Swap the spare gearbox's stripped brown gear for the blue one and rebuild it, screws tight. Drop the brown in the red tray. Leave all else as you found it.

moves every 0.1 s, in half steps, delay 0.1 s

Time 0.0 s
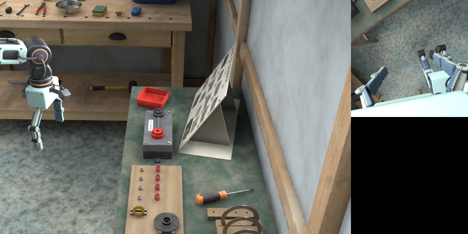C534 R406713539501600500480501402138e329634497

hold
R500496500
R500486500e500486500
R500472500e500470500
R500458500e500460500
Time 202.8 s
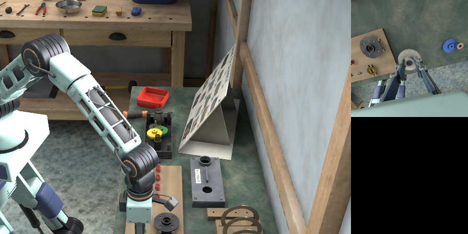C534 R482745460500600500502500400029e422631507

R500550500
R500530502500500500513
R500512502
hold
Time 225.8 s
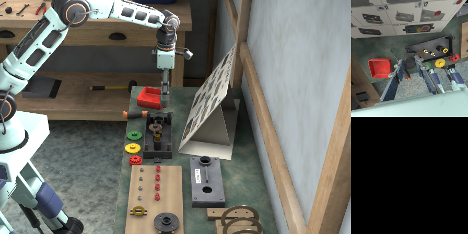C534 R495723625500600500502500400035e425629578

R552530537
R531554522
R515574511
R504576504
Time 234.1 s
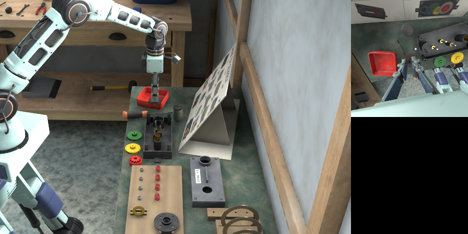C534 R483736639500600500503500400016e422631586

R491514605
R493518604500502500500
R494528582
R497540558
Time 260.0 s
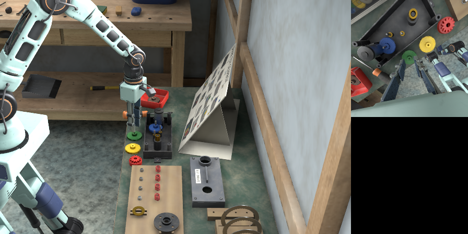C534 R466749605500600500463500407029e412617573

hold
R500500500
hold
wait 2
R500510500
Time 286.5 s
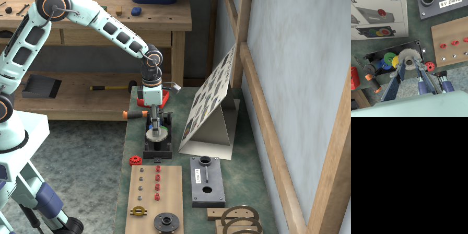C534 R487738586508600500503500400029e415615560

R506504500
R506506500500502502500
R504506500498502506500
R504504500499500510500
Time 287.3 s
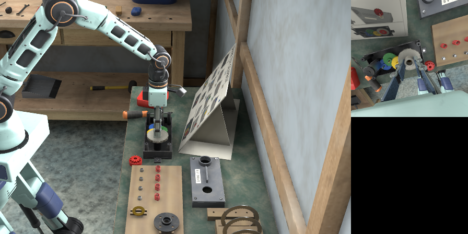C534 R488739586500600500502500400029e420619560

R498512500500500498500
R500512500
R500510500
R500510500
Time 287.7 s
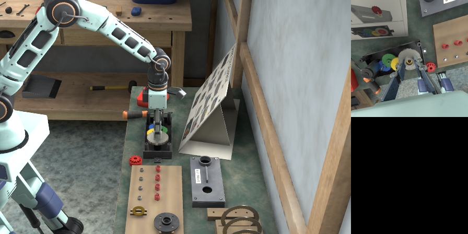C534 R488742586501600500502500400029e421620560

R500512500
R500512500
R500500500
hold
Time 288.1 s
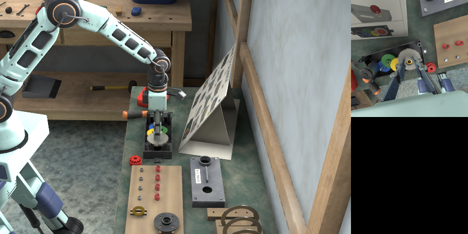C534 R488742586501600500502500400029e422620560

hold
hold
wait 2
R500500500500500500513
hold
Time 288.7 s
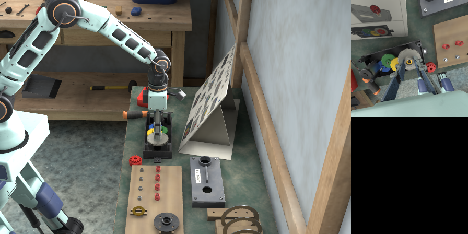C534 R488742586501600500502500400029e422620560

hold
hold
hold
hold
R500486500
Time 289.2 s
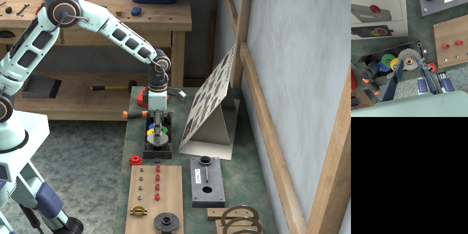C534 R488742586501600500502500400042e422620560

R500470498500498500480
R506456494500492500500
R515456485500484500500
R530476468500470502500
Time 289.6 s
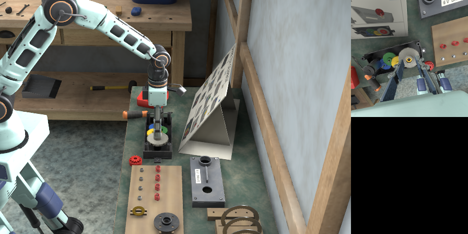C534 R488737585501600500505500400033e419618559

R544500454500454502500
R557514439500440502500
R565518433502432500500
R567520431502428500500
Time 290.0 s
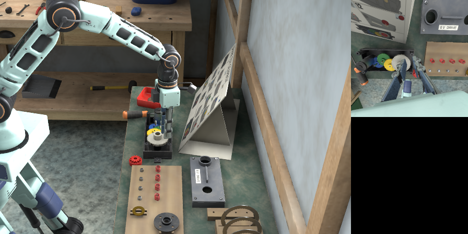C534 R498735576500600499537499407022e425621553

R567520431500428500500
R567518431500428498500
R567518431502428498500
R565518429502428500500
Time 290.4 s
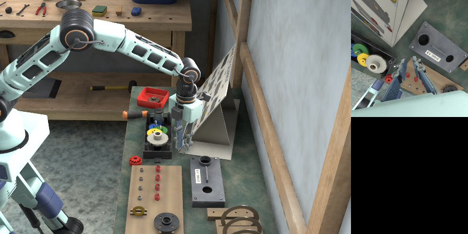C534 R512739561499600500579500439022e435631543

R563520433500432500500
R555516443500442498500
R544512456500452498500
R530508468500466498500
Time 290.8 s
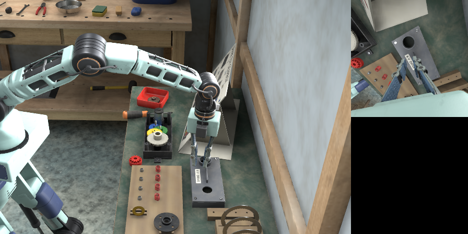C534 R526743547499600500599501484022e444645535

R517506483500480498500
R508502492
hold
R502500500
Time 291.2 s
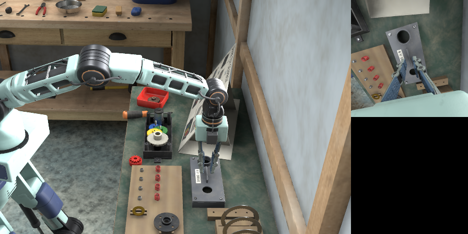C534 R530744542499600500600501502022e446651533

hold
hold
hold
R500514500
R500528500
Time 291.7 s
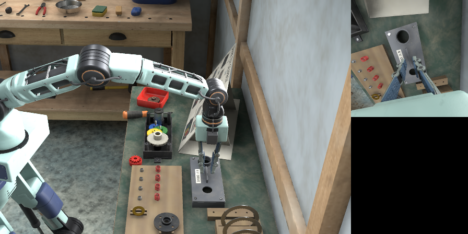C534 R531744542500600500600500501022e446651533

R500532500
R500524502
R500514502
hold
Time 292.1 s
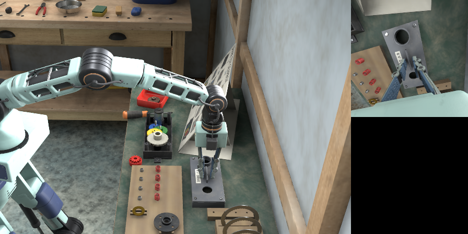C534 R531750542500600500600500501022e447653533

hold
R500502500500498500478
hold
R500502500500500500500
hold
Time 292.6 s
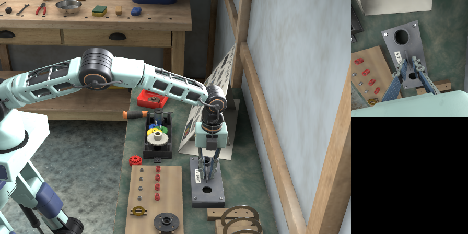C534 R531750542500600500600500502014e447653533

hold
hold
hold
hold
R500484500
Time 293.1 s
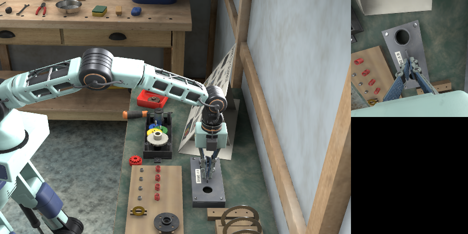C534 R531750542500600500600500502005e447653533

R500468500
R500444500
R494430500
R478430501
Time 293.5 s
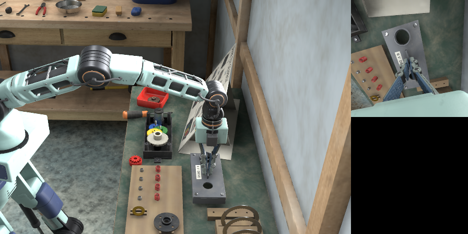C534 R531744542500600500600500502005e446650533

R454448502
R426468504
R400476509
R389480518
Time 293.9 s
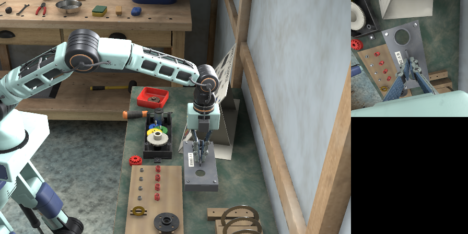C534 R521733542501600500600499502005e437637531

R391478531
R409480557
R428480582
R451482601
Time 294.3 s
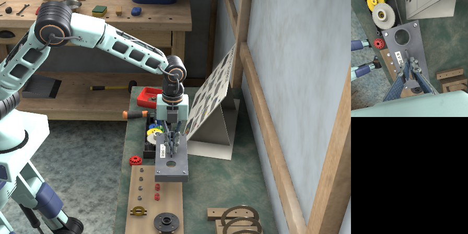C534 R499728549501600500600499502005e421619533

R469484610
R482486617
R490488617
R494488614
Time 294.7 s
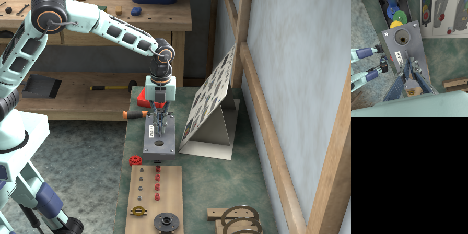C534 R490725572500600500600500502005e417616542

R495490604
R496496588
R497508568
R498528540
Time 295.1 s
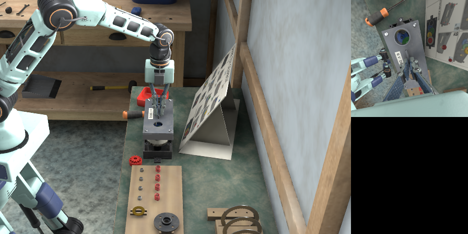C534 R488723595500600500600500502005e421618551

R499544520
R498542506
R500526500
R500512498
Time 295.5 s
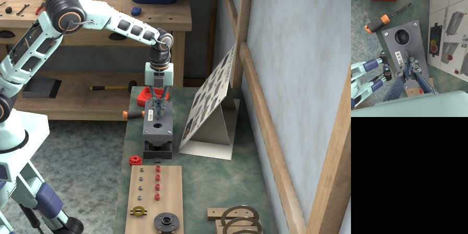C534 R488731601499600500600501502005e424622554

hold
hold
R500498500
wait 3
R500502500
R502506500
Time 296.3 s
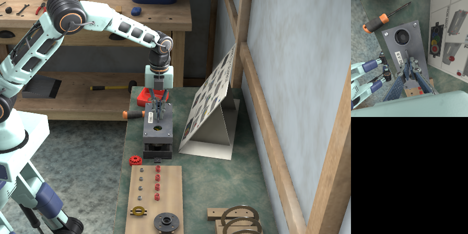C534 R488733601500600500600500502005e425622555

R500510500
R500510500
R500510500
R500510500
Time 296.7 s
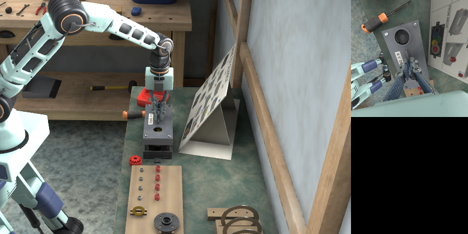C534 R488735601500600500600500502005e426623555

R500512500
R500510500
R500510500
R500510500
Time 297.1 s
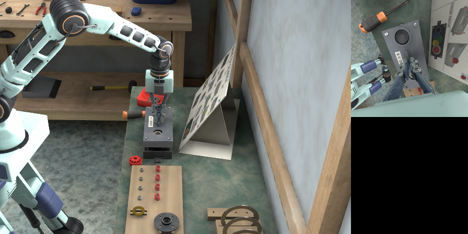C534 R488737601500600500600500502005e427624555

R500510502
R500510502
R500510500
R500510498
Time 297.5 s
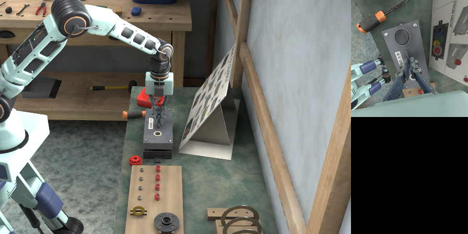C534 R488740601500600500600500502005e428625555

R500510498
R500510500
R500500500
hold
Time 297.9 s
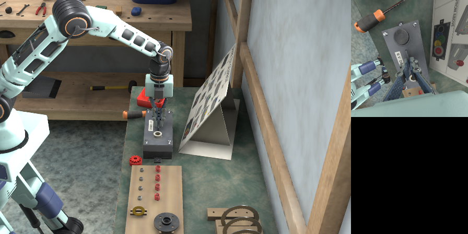C534 R488741601500600500600500502005e428625556

hold
hold
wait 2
R500500500500500500516
hold
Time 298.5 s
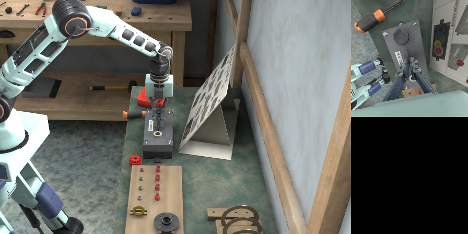C534 R488741601500600500600500502005e428625555

hold
hold
hold
hold
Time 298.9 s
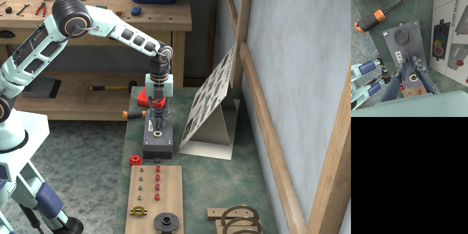C534 R488741601500600500600500502022e428625555

R500486500
R500468500
R500440500
R500422500500498500534
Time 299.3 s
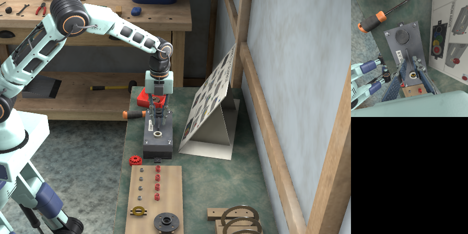C534 R488736601500600500600500502022e427624555

R494432496494498502500
R483458487486496503500
R465494472472492505500
R446524457458486508500
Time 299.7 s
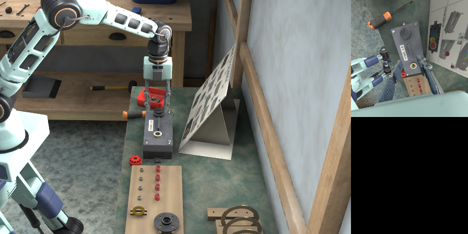C534 R486724599499600493600501505054e421619555

R437538445444480507500
R437538437434476503500
R449526436432472495500
R467508446435468489500
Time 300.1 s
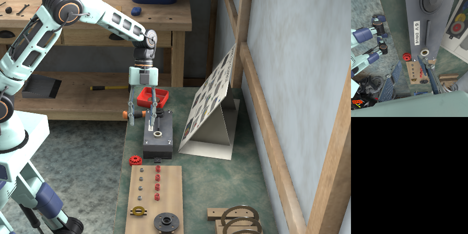C534 R473732586501588453598508518056e420620566

R484494459439464483500
R497486474443458479500
R508480498449452475500
R515478517455448472500
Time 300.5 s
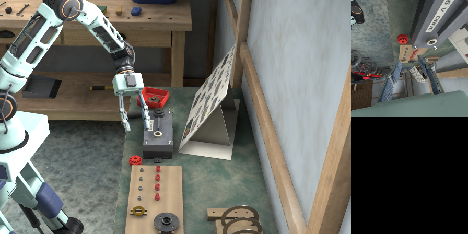C534 R470730578530558425591507542056e417623580

R518478541462446470500
R517482559468442470500
R510488580475436471500
R501494596481434475500
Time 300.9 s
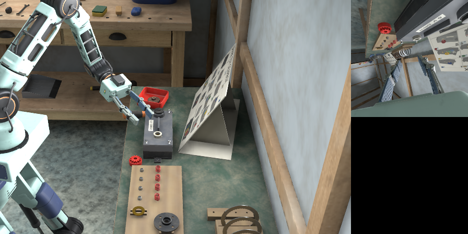C534 R474725589571527435567503574056e412628594

R488502611489432477500
R474510617495432482500
R460518618497432488500
R449524611500436492500e478530541
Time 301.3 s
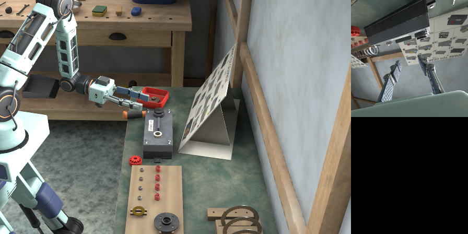C534 R469726613597510477523502597056e404633606

R447530601502444494500
R448534589504450498500
R463552562502464500500
R478568535502480500500
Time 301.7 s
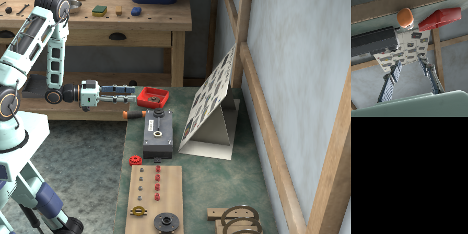C534 R457733634598507517483500599056e400640614

R493578516500490498500
R498576504
R500556498
R500532500500500502500
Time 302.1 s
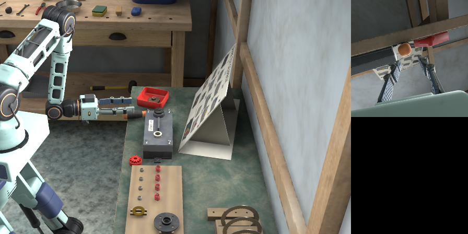C534 R455749636597505523477500597056e401657624

R500516500
hold
hold
hold
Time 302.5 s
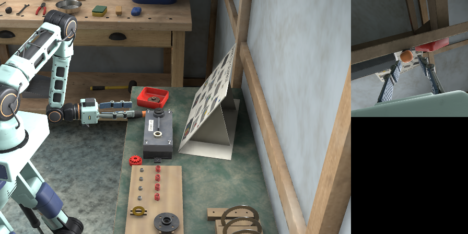C534 R455752637597506523477500597056e401662625

hold
R504506500
R506514502
R508524502
R508528502
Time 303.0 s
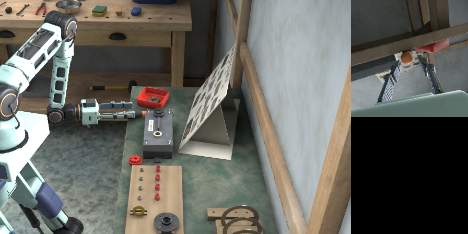C534 R456754637597506523477500597056e402663625

R506524500500498500500
R502514500
R500506500
hold
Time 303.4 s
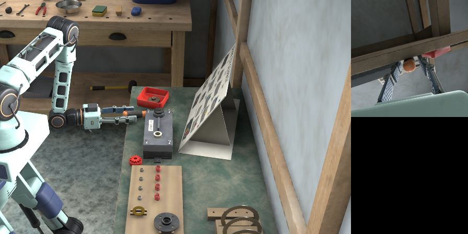C534 R457759637597506524476500597056e402668627

R500502500500500500460
R500500500500500500460
R500500500500500500460
R500500500500500500460
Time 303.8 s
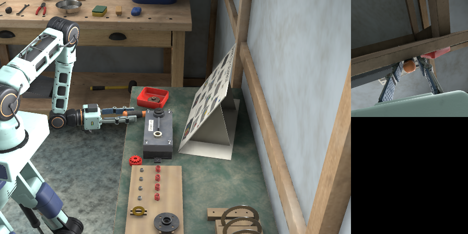C534 R457759637597506524476500597042e402668627

R500500500500500500490
R500500500500500500490
R500500500500500500490
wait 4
R500486500
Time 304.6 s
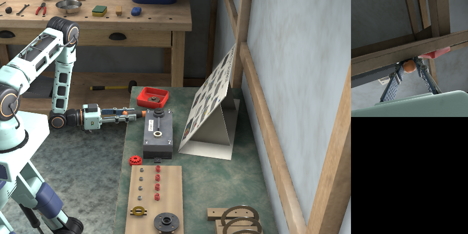C534 R457759637597506524476500597032e402668627

R500466500
R500434500
R504412496500504500500e496410464
R519410481494516496500
